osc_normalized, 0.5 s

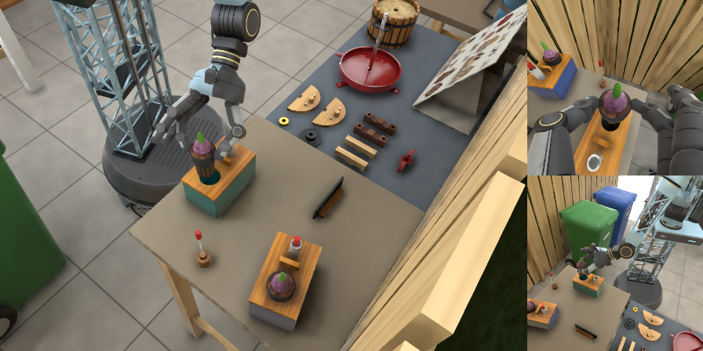R 487 -530 202, 2 -80 -60, -100 -3 2, 51, tips 0 -39 176, 30 95 176, 0 36 178, -30 96 176. Camera 776 -1031 901, -17 55 -82, 95 32 2

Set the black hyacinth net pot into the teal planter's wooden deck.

[0.013, 0.030, -0.098, 0.000, 0.000, 0.000, 0.52, 0.000, 0.000, 0.000, 0.000, 0.000, 0.000, 0.000, 0.000, 0.000, 0.000, -0.009, 0.000]
